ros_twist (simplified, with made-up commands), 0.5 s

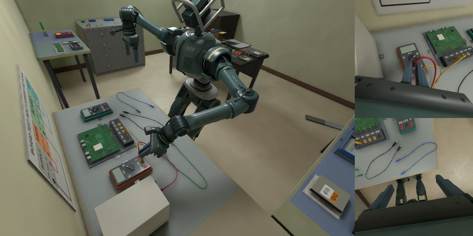R 396 -129 325, 0 0 -100, 0 -100 0, 110. L 599 392 141, 61 -33 -72, -49 -87 -2, 10. Base. Camera 745 795 709, -46 -59 -66, -82 57 6

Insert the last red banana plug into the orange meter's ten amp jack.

right_twist: {linear: {x: 0.000, y: 0.000, z: 0.000}, angular: {x: 0.00, y: 0.00, z: 0.00}}
right_gripper: {position: 0.110}
left_twist: {linear: {x: 0.007, y: -0.003, z: -0.091}, angular: {x: -0.05, y: -0.02, z: 0.02}}
left_gripper: {position: 0.000}
cmd_vel: {linear: {x: 0.000, y: 0.000}, angular: {z: 0.000}}
